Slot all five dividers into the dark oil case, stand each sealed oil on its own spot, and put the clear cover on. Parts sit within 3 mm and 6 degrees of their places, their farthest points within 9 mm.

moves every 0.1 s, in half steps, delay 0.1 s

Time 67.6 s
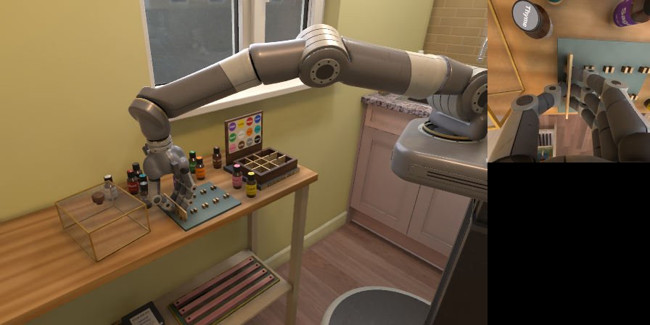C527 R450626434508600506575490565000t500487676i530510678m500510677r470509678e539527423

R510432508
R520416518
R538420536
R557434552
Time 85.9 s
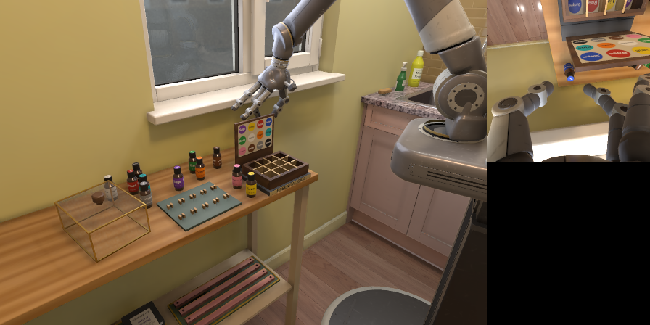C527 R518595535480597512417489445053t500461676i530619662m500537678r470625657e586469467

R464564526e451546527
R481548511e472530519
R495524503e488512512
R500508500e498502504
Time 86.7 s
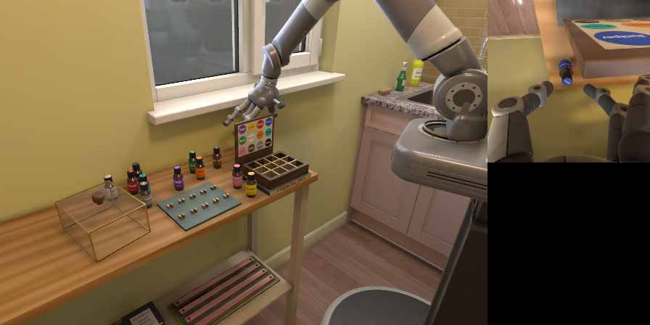C527 R510610540478597513419489443053t500461676i530619662m500537678r470625657e575479475

R500526500500494500500t500512500m500488500
R500534500500494500500t500513500m500488500
R500532500500494500500t500513500m500488500
R501520497t500506500m500496500
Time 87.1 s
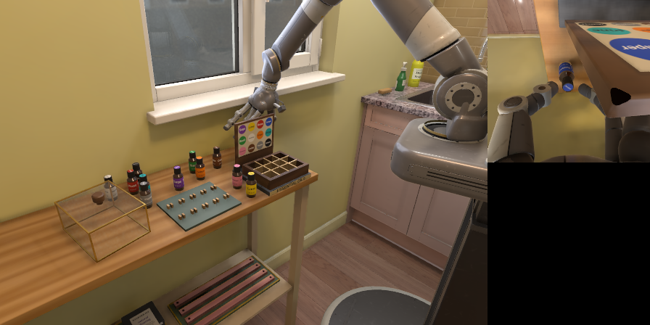C527 R510615541478597512421489440032t500471676i530619662m500526678r470625657e574481477

R500508500t500506498i500504496m500491497r500497502
Rt500513495i500501499m500481492r500493506
Rt500519492i500497502m500472487r500493506
Ri500495504r500492506
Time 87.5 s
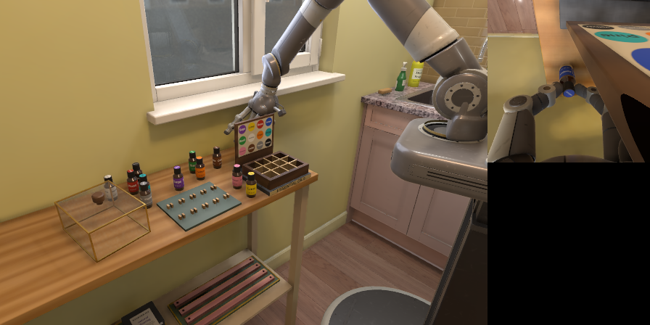C527 R510617540478597512422489439017t500478675i530618663m500518677r470622659e574483479

Ri500495504m500474489r500492506
Ri500497502r500492506
Ri500498501r500492505
R500492500i500498501r500492505
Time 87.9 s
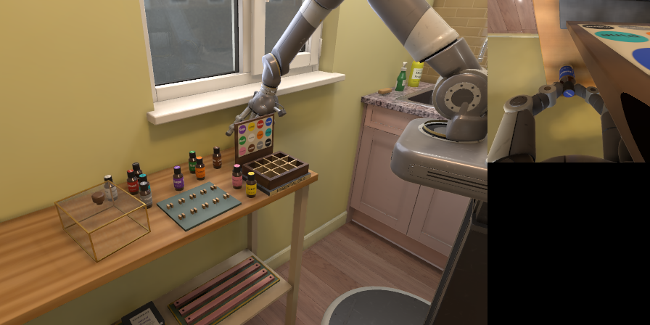C527 R510617540478597512422489439015t500479675i530610669m500517677r470612667e574483479

R502474499i500497502r500492505
R502450499i500495503r500492505
R504424500502498499500r500492504
R509406499
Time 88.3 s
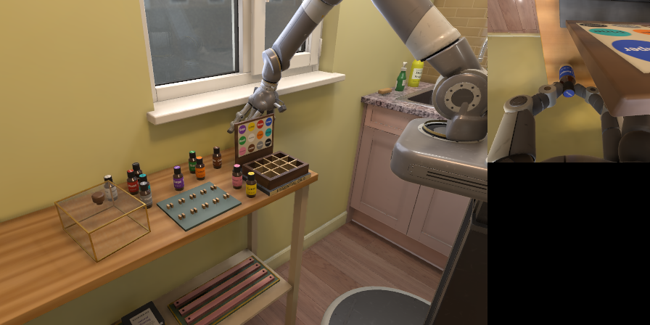C527 R510614540478597512422489439015t500479675i530608670m500517677r470604672e576480477

R517398497i500497501
R528400497i500497501r500497501
R547408493i500497501
R566426489i500495502
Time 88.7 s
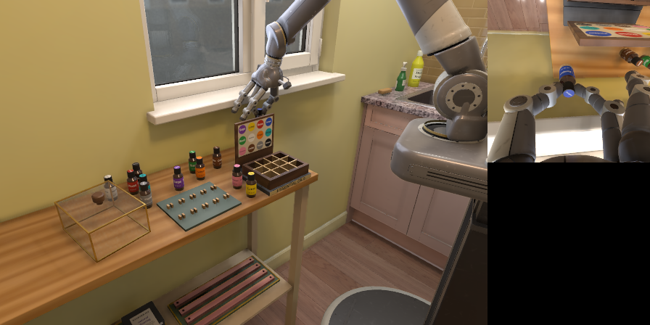C527 R513593540478597512422490438015t500479675i530602673m500517677r470597675e586470470

R585456482
R591484469499500498500i500495502
R576496443
R547500419501498497500
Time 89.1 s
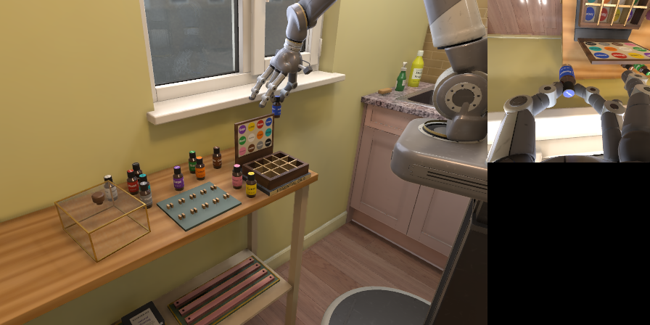C527 R532580535478597512422490438015t500479675i530597675m500517677r470595676e601461462

R507504403
R477516402
R468542414
R474566432
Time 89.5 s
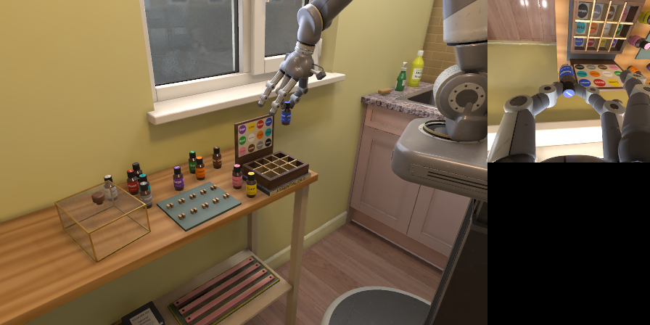C527 R536580518478597513423491437015t500479675i530595676m500517677r470595676e610457454

R484578458e451514504
R494576478e448518510
R498558492e459514513
R500536500
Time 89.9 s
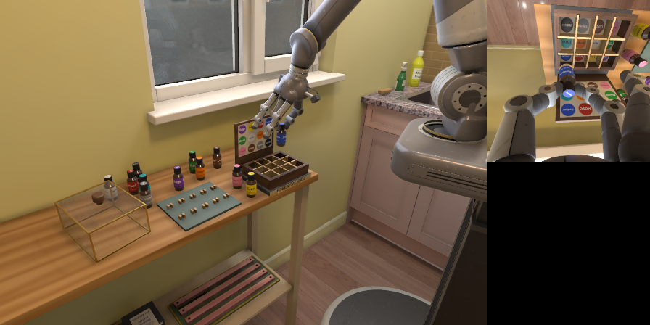C527 R531597505479597513423492437015t500479675i530595676m500517677r470595676e601460454

R502516499500498500500
hold
hold
R501504502499500503500
